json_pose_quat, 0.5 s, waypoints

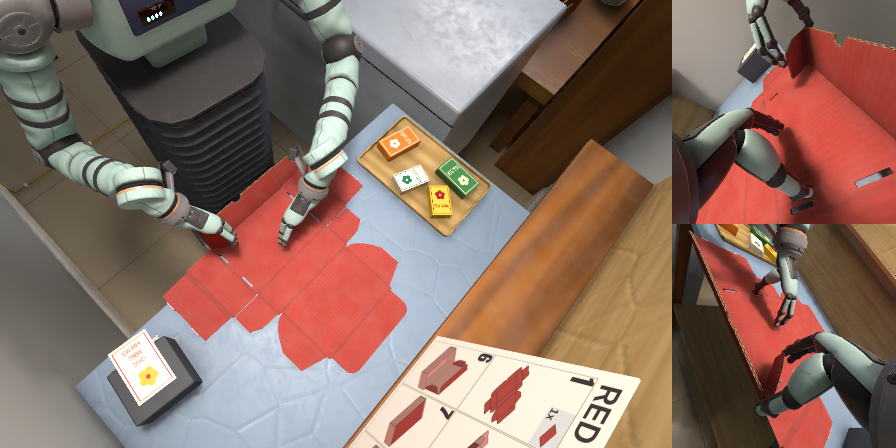R 384 -184 65, 0 0 -100, 85 53 0, 71, tips 13 -2 105, 18 82 106, 3 80 106. L 463 -29 23, 1 0 -100, -32 95 -1, 81, tips 12 6 103, 18 -89 104, 3 -89 106. Base. Camera 727 -234 903, -22 30 -93, 65 75 9
{"right": {"position": [0.384, -0.184, 0.065], "rotation": [0.001, 0.483, 0.876, 0.000], "gripper": 0.071, "thumb": [0.013, -0.002, 0.105], "index": [0.018, 0.082, 0.106], "middle": [0.003, 0.080, 0.106]}, "left": {"position": [0.463, -0.029, 0.023], "rotation": [0.003, -0.162, 0.987, -0.003], "gripper": 0.081, "thumb": [0.012, 0.006, 0.103], "index": [0.018, -0.089, 0.104], "middle": [0.003, -0.089, 0.106]}, "base": [0.000, 0.000, 0.000]}

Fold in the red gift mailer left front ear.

{"right": {"position": [0.406, -0.174, 0.101], "rotation": [0.000, 0.395, 0.919, 0.001], "gripper": 0.081, "thumb": [0.013, -0.011, 0.104], "index": [0.018, 0.090, 0.104], "middle": [0.003, 0.089, 0.105]}, "left": {"position": [0.422, 0.062, 0.036], "rotation": [0.031, -0.178, 0.984, -0.003], "thumb": [0.013, 0.010, 0.104], "middle": [0.004, -0.089, 0.105]}}
